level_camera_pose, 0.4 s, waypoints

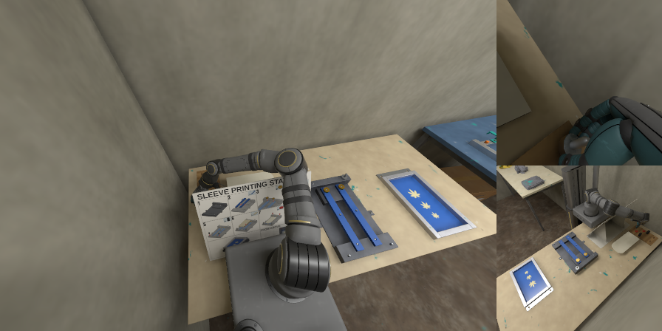R -219 717 370, 0 100 0, -89 0 -46, 22, tips 12 20 104, 18 54 105, 3 54 105. Base. Camera 737, 0 77 64, 100 0 0
R445679343500600500411500454022t500500500i500500500m500500500 B500500500

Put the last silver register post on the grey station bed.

R453670347500600500411500454007t501508498i500494498m500498500
